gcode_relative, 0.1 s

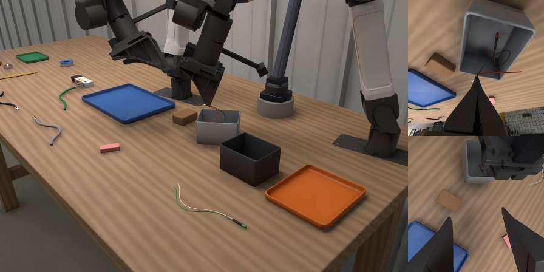R 246 -185 165, -1 56 -83, 76 54 36, 75. L 229 -60 93, 16 -32 -93, 86 50 -2, 0. Camera 870 436 415, -70 -56 -46, -62 79 -2

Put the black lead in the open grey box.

T2 G91 G1 X-8.7 Y6.8 Z-5.0 A0.3 B0.1 C-0.4 S0.0
